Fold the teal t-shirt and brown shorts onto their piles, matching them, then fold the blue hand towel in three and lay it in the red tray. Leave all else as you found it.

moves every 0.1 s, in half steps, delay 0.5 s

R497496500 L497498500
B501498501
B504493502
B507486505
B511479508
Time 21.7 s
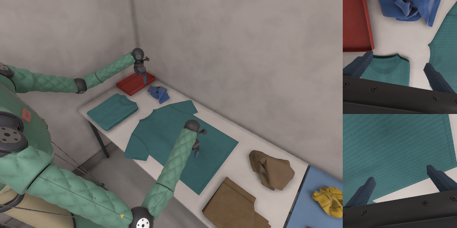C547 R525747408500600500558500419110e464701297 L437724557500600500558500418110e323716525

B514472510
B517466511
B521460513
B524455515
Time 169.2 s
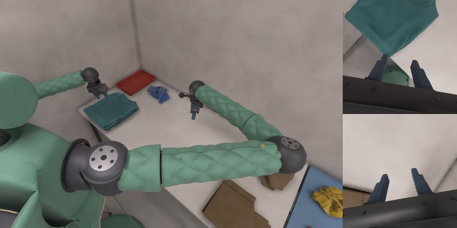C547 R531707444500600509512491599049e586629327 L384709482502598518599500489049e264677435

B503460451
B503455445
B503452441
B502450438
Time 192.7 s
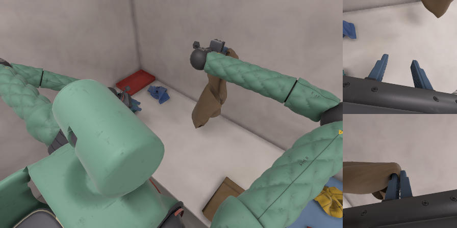C547 R563610462564521574513402516004e620598334 L446719474573566519524500403049e311611417

hold
hold
hold
hold
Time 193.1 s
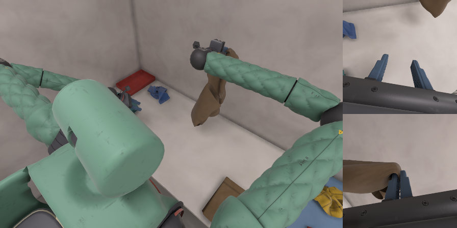C547 R563610462564521574513402516004e620598334 L446719474573566519524500403049e311611417

hold
hold
hold
hold
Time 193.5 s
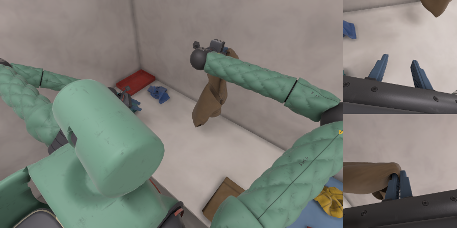C547 R563610462564521574513402516004e620598334 L446719474573566519524500403049e311611417

hold
hold
hold
hold
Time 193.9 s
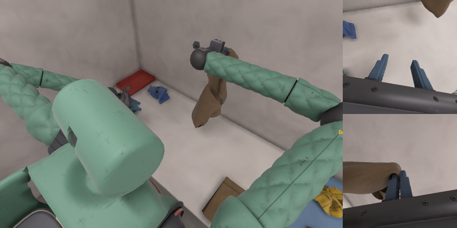C547 R563610462564521574513402516004e620598334 L446719474573566519524500403049e311611417

hold
hold
hold
hold
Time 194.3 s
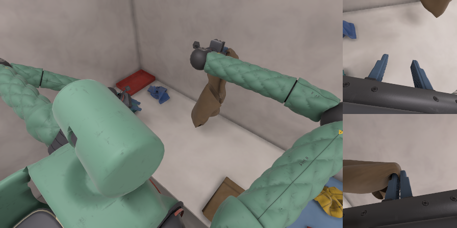C547 R563610462564521574513402516004e620598334 L446719474573566519524500403049e311611417

hold
hold
hold
hold
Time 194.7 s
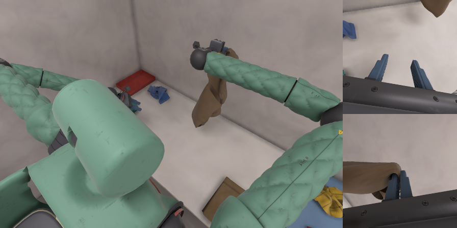C547 R563610462564521574513402516004e620598334 L446719474573566519524500403049e311611417

hold
hold
hold
hold
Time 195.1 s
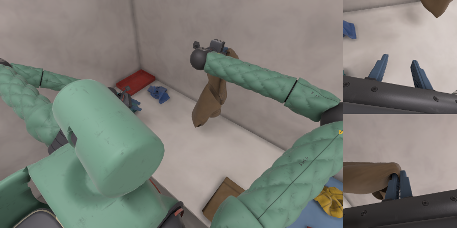C547 R563610462564521574513402516004e620598334 L446719474573566519524500403049e311611417

hold
hold
hold
hold
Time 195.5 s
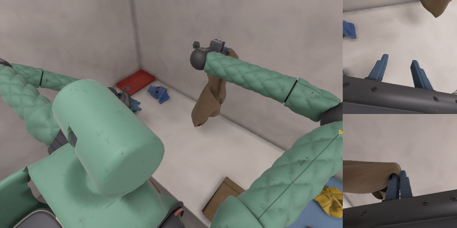C547 R563610462564521574513402516004e620598334 L446719474573566519524500403049e311611417

hold
hold
hold
hold
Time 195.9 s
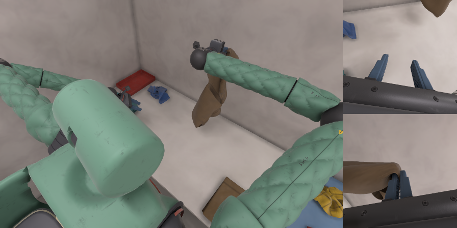C547 R563610462564521574513402516004e620598334 L446719474573566519524500403049e311611417

hold
hold
L522502491501502496500
L548508485501504490500
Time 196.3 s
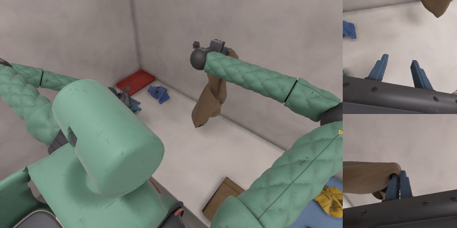C547 R563610462564521574513402516004e620598334 L446719474573566519524500403049e311611417

R501496496 L572514480501506487500
L586518477503506486500
L596520473503506483500
L594518472504508482500
